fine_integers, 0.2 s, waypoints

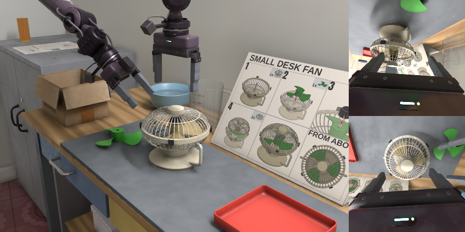R 531 -28 230, 0 0 -100, -38 92 0, 110. L 486 97 160, 50 -50 -71, 71 71 0, 110. Base. Camera 141 -818 483, 41 84 -36, 90 -44 0
53121,-2762,23017,6158,-30793,11,11000,48643,9705,16029,9152,22065,-3790,11000,0,0,0

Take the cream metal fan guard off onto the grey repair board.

53237,-2662,20754,6162,-30809,-106,7000,48625,9704,14056,9161,22071,-3783,7000,6,-2,0
